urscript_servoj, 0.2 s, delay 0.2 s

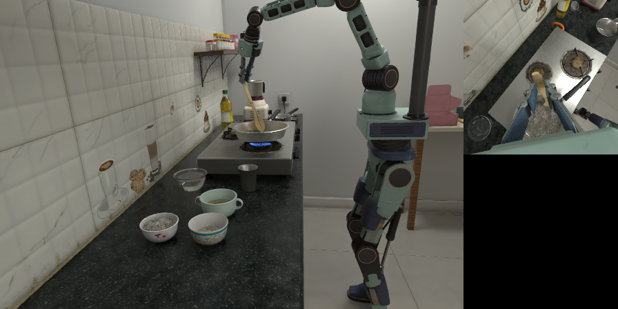R joints -39 26 -43 82 -6 62 -138, 611 -24 395, 28 -37 -89, -64 -76 12, 20. Torso joints 445. Base. Camera 333 1489 501, 22 -93 -29, -97 -21 -6
servoj([-0.6818, 0.4542, -0.7458, 1.4386, -0.0978, 1.0761, -2.4063])
rq_move(218)
set_torso([0.445])
set_base([0.000, 0.000, 0.0000])

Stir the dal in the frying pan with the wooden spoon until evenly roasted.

servoj([-0.6693, 0.4553, -0.7316, 1.4322, -0.0311, 0.9665, -2.2952])
rq_move(255)
